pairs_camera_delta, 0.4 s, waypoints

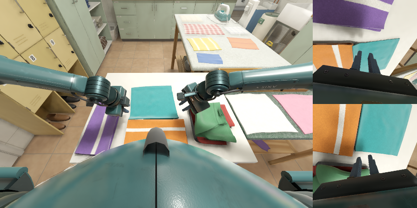R 125 11 530, -27 35 90, -44 -87 21, 20. L -138 18 529, 15 30 94, 9 -95 28, 20. Base. Head 0 52. Camera 1334, 0 -62 -78

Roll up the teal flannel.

R: position x=+5 y=-41 z=-11 rotation rx=+5.3 ry=-5.0 rz=-22.2 | L: position x=-15 y=-38 z=-4 rotation rx=-0.3 ry=+2.6 rz=+10.8 | base forward=+0 left=+0 turn_left=+0.0
